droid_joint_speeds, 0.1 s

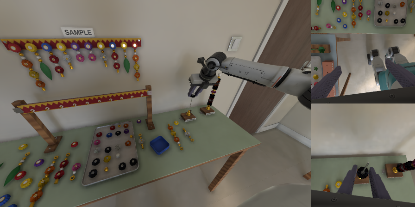R joints 114 71 -107 88 -101 71 -141, 577 -506 197, 47 -17 -86, -34 -94 0, 35. L joints 1 128 44 116 -35 103 -132, 260 267 378, 0 0 -100, 0 -100 0, 128. Torso joints 303. Head -26 33. Camera 150 -38 512, 75 -36 -55, -43 -90 0

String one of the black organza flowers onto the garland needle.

[-0.41, 0.06, -0.10, 0.09, -0.21, -0.47, 0.19, 0.75, 0.00, 0.00, 0.00, 0.00, 0.00, 0.00, 0.00, 0.00, 0.000, 0.00, 0.00]
